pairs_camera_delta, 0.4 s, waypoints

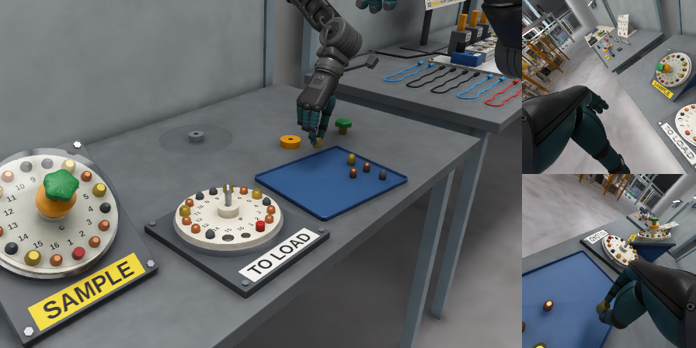R 123 -82 1056, -2 88 47, -59 37 -72, 7, tips 15 30 124, 16 59 125, 7 44 66, -10 41 58. L 156 -210 555, -1 88 47, 68 -34 65, 96, tips 15 12 123, 21 -106 124, 4 -106 125, -13 -107 122. Base. Camera 507, 1 -88 -47

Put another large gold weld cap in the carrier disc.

R: position x=-48 y=+36 z=-79 rotation rx=+0.2 ry=+1.5 rz=+0.9 grip=-7 thumb thumb_x=+2 thumb_y=+12 thumb_z=-3 index index_x=+2 index_y=-11 index_z=-4 middle middle_x=+0 middle_y=+0 middle_z=-3 ring ring_x=+0 ring_y=+1 ring_z=-1 | L: position x=+0 y=+1 z=+0 | base forward=+0 left=+0 turn_left=+0.0
